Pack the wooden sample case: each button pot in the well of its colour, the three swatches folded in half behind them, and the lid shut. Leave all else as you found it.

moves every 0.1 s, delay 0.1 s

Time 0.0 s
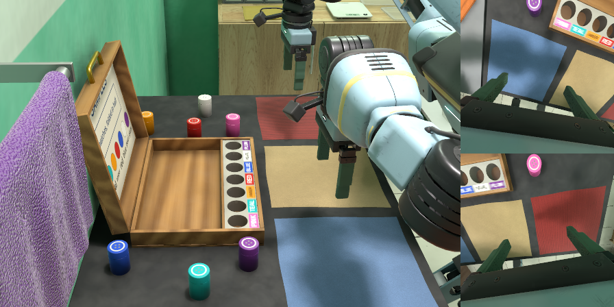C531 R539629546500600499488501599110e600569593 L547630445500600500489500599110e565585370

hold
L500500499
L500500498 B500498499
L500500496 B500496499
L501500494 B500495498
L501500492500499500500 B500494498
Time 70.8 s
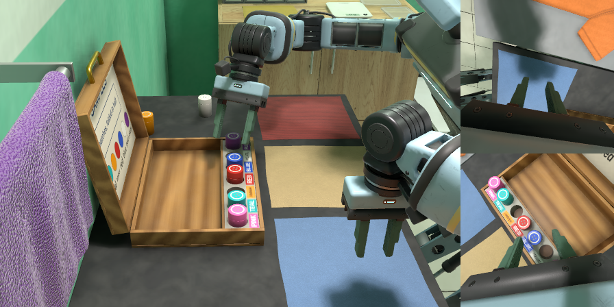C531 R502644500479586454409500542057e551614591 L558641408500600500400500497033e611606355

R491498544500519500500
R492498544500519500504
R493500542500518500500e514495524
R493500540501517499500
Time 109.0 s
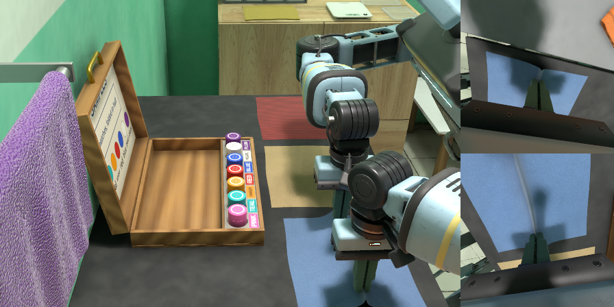C531 R556660455500600500400500497002e550609533 L556660410500600500400500497002e610610355

R493473501 L493473502500501500500
R490474503 L491474503
R489474504 L489474504500500500500
R488475506 L487475505
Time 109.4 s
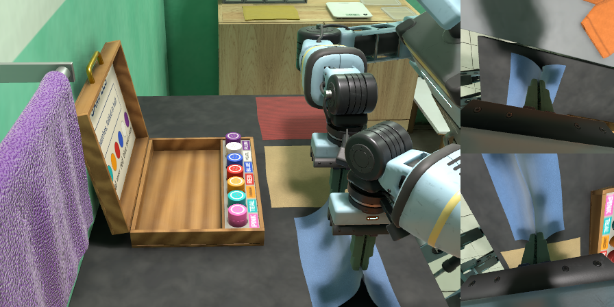C531 R553649456499600500400499497002e550604533 L553649411500600500400500497002e606609356

R487476506e500482503 L487476506
R486476507e500478505 L486476507
R487477508e500477507 L486478508e481490509
R486477510e501480508 L486478510e481487510
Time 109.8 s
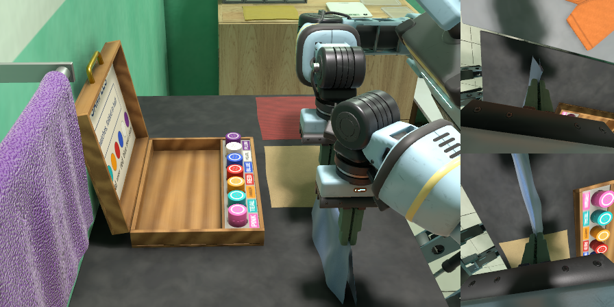C531 R547639458500600500400500497002e550596535 L547638414500600500400500497002e598608359

R485478511e500489505 L485479511e483483510
R487484510e500492506 L487484510e486484509
R489487508e500492504 L489486508e491484507
R493491506e500494504 L493491506e495487505
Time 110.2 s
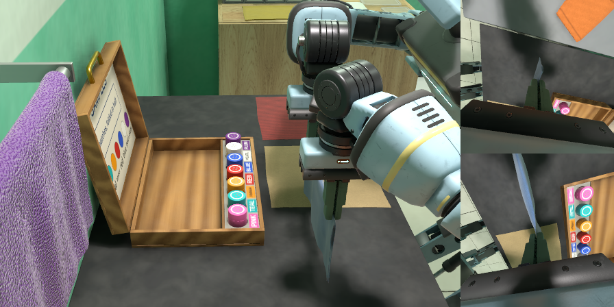C531 R541629463500600500400500497002e550590538 L541629418500600500400500497002e590601364

R495493504 L495493504
R497497503 L497497502
R499499501
hold
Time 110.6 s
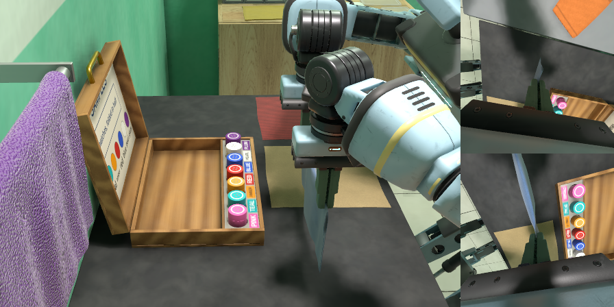C531 R539626465499600500400499497002e550588540 L539626420500600499400500497002e588597365

hold
hold
hold
hold
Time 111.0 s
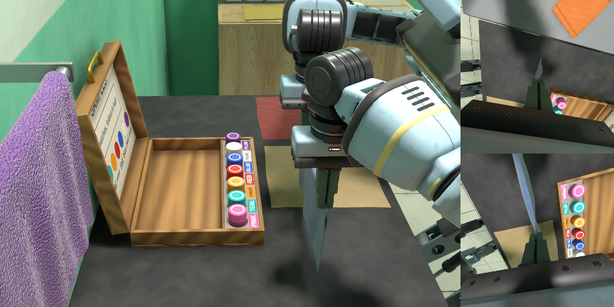C531 R539626465499600500400499497002e550588540 L539626420500600500400500497002e588597365

hold
hold
R499500502 L499499502
R497499504 L497498504
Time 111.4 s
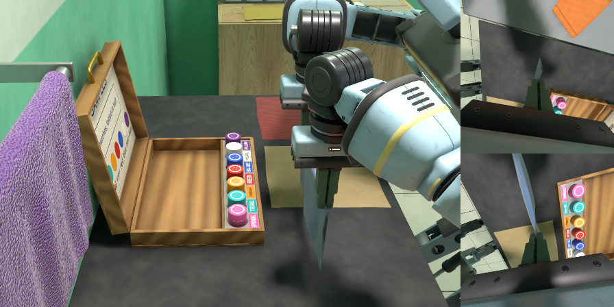C531 R539626465499600500400499497002e550588540 L539626420500600500400500497002e588597365

R494497506 L494497507501500501500
R492495509500501501500 L491496509e495491505
R489494512500501502500 L489495511500500502500e492487508
R487493514500500502500 L487493514500500502500e489489510
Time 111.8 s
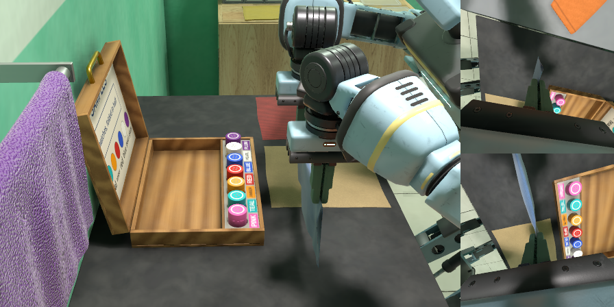C531 R536625467499600500400499497002e550588542 L536625423499600500400499497002e586595367

R483493516500500503500 L484492517500500503500
R481494518501500503500e500491514 L481493518500500503500
R480494520501500503500e501487516 L479494519500500504500
R480495519500500504500e501489518 L479496519500500504500
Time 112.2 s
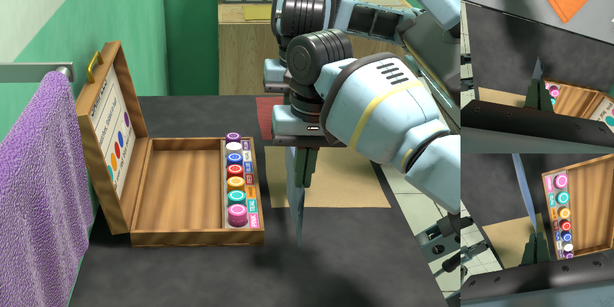C531 R529622474495600500400495497002e549585547 L529622430495600500400495497002e580591372

R480497519500500505500 L479498519500500505500
R478499520500500505500 L479500519500500505500
R478500520500500505500 L478500519500500506500
R478500520500500506500 L477500519500500506500
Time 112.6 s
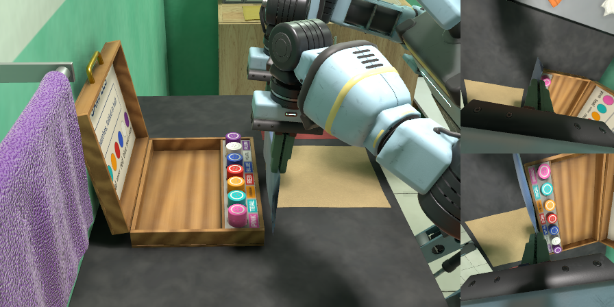C531 R520621483489599500401489497002e549583555 L520621438489599500401489497002e573590379

R477500519500500507500 L477500519500500506500
R477500519500500507500 L477500519500500507500
R477500519500500507500 L476499519500500508500
R476499518500500507500 L476499518500500507500
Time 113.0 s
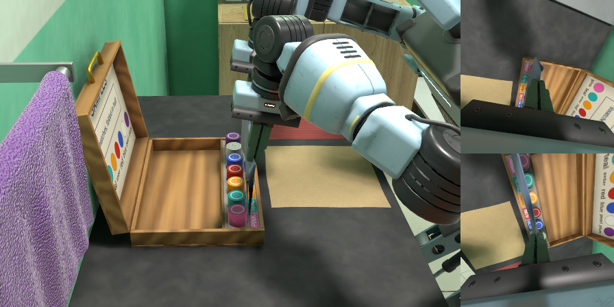C531 R510621491479598500402479497002e549583562 L510621447480598500402480497002e567589387

R476499517500500506500 L476499516500500507500
R476499515500500506500e501500510 L476500515500500507500
R476500514500500506500e501498508 L475500513500500506500
R475499512500500506500 L475500511500500505500
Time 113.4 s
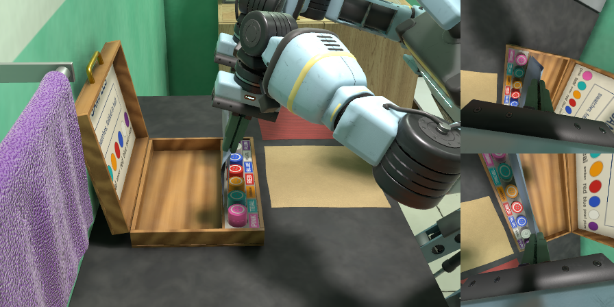C531 R500621498470595500405470497002e549584567 L500621454470595500405470497002e562589394

R474501510500500505500 L474501510500500505500
R473503510500501505500 L473503509500500506500
R472505509500500505500 L472505508499500506500
R472506508500500505500 L471506507499500505500
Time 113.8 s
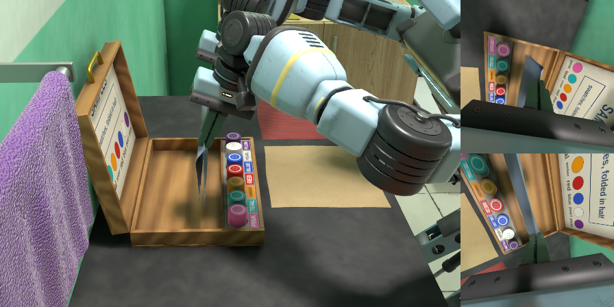C531 R488621503463593500407463497002e549585568 L488621459463593500407463497002e558589401

R472508507500500505500 L471508506500500504500
R472509505500500504500 L472509505500500504500
R474510504500500504500 L474510503500500504500
R476511503500500503500 L476511501500499503500
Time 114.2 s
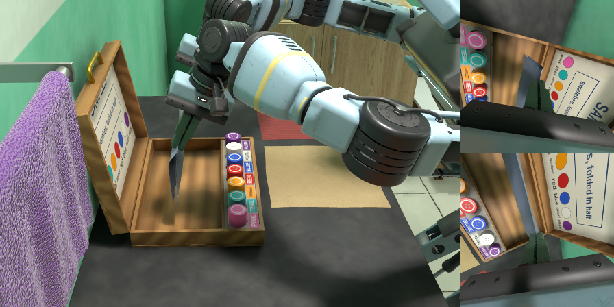C531 R476624506457590499410457497002e548588565 L476624462457590499410457498002e555591409

R479512501500500502500 L479512500500499503500
R483512500500500502500 L483513499
R487511500 L487512498
R491510500 L490510499500500501500
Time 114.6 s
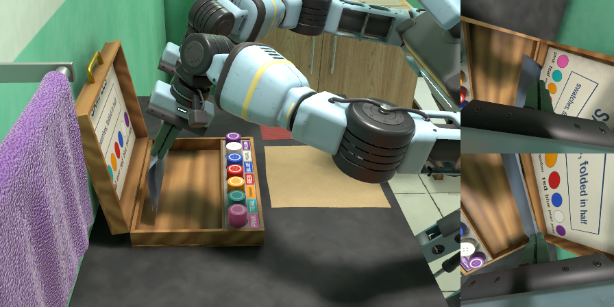C531 R467630506454589499411454497002e547592560 L467630462454589499411454497002e553594415

R494508500 L493507499
R496505500 L496505499
R497502500 L498502499
L499501499
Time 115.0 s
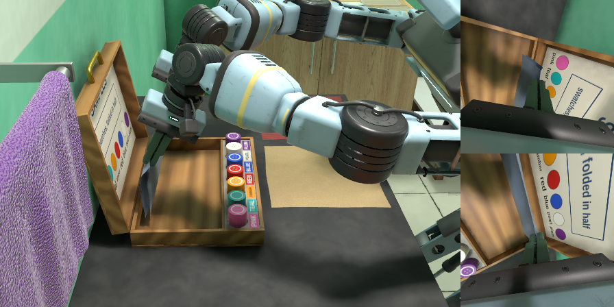C531 R464633506454589499411454497002e546594558 L463633462453588499412453497002e552596417

hold
hold
hold
hold
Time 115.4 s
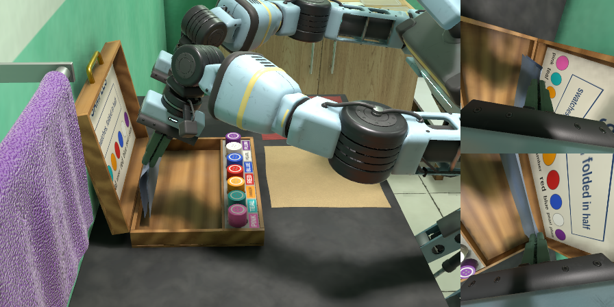C531 R463633506454589499411454497002e546594557 L463633462453588499412453497002e552596418

hold
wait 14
R501502501 L501502500
R502504501 L502504500
R502507500 L503508500499500500500
